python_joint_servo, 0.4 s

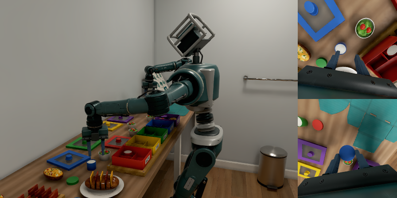R joints 115 68 -118 109 -82 83 -85, 420 -336 147, 0 1 -100, -84 -55 -1, 47. L joints 76 86 -86 96 -91 79 -49, 390 498 70, 2 -2 -100, -86 -51 0, 46. Torso joints 451. Base. Camera -167 1383 553, 32 -92 -23, -95 -32 -1
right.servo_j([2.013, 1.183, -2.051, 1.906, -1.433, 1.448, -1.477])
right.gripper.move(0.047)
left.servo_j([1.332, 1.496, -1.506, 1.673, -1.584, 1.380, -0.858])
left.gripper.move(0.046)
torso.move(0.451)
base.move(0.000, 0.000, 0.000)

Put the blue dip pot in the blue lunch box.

right.servo_j([2.013, 1.182, -2.051, 1.905, -1.433, 1.448, -1.477])
right.gripper.move(0.038)
left.servo_j([1.321, 1.465, -1.513, 1.626, -1.602, 1.377, -0.874])
